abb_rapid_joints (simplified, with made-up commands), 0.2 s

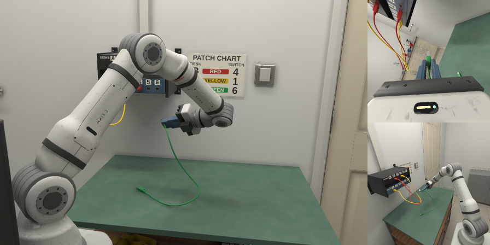R joints 39 37 93 64 97 -76, 570 -155 1087, 26 93 -26, 45 -36 -82, 12. Torso joints 481. Base. Camera -507 -427 1380, 95 18 -25, 19 -98 1
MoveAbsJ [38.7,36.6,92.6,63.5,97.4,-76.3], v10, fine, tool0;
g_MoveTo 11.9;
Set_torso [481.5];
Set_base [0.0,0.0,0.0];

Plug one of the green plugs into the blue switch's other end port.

MoveAbsJ [38.0,33.8,95.3,69.3,97.3,-67.1], v200, fine, tool0;
g_MoveTo 0.0;
